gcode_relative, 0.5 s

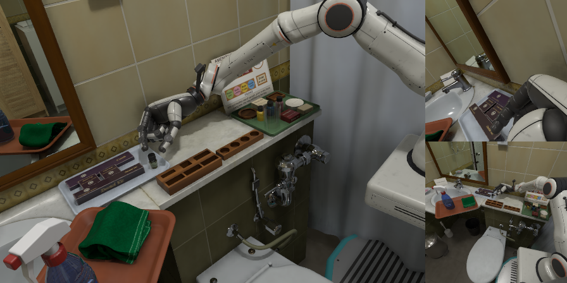R 670 477 69, -45 77 -46, 85 52 2, 16, tips 21 41 177, 21 93 178, 9 62 101, -14 56 93, -31 57 81. Base. Camera -34 878 577, 63 -55 -55, -71 -69 -12

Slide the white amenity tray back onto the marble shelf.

G91 G1 X-0.1 Y0.1 Z3.7 A0.0 B0.0 C0.0 S17.3
M100 (thumb) 0.2 -2.1 0.0
M100 (index) -0.3 1.9 0.1
M100 (middle) 0.2 -0.3 2.7
M100 (ring) 0.0 0.1 1.0
M100 (little) 0.3 -1.1 2.3
